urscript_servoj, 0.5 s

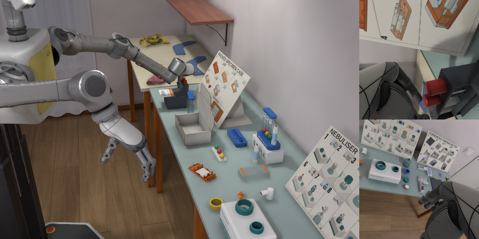R joints 66 111 -62 130 85 -66 58, 496 -478 384, -17 5 -98, 95 -26 -17, 104, tips 9 -10 133, 25 112 135, 6 113 135, -11 113 131. L joints 43 65 -77 52 20 -55 48, 616 824 106, -35 74 -57, -90 -43 0, 13, tips 15 -30 134, 16 -72 135, 7 -47 80, -11 -44 71. Torso joints 792. Base. Camera 657 -1283 965, -3 88 -48, 100 3 0
servoj([1.1436, 1.9397, -1.0757, 2.2738, 1.4793, -1.1435, 1.0078]) # right
rq_move(0) # right
set_thumb([0.009, -0.010, 0.133]) # right
set_index([0.025, 0.112, 0.135]) # right
set_middle([0.006, 0.113, 0.135]) # right
set_ring([-0.011, 0.113, 0.131]) # right
servoj([0.7574, 1.1313, -1.3367, 0.9045, 0.3566, -0.9538, 0.8448]) # left
rq_move(222) # left
set_thumb([0.015, -0.030, 0.134]) # left
set_index([0.016, -0.072, 0.135]) # left
set_middle([0.007, -0.047, 0.080]) # left
set_ring([-0.011, -0.044, 0.071]) # left
set_torso([0.792])
set_base([0.000, 0.000, 0.0000])

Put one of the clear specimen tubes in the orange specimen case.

set_middle([0.007, 0.113, 0.135]) # right
servoj([0.7474, 1.1080, -1.3386, 0.8676, 0.3439, -0.9321, 0.8581]) # left
rq_move(223) # left
set_index([0.016, -0.071, 0.135]) # left
set_base([0.000, 0.000, -0.0003])
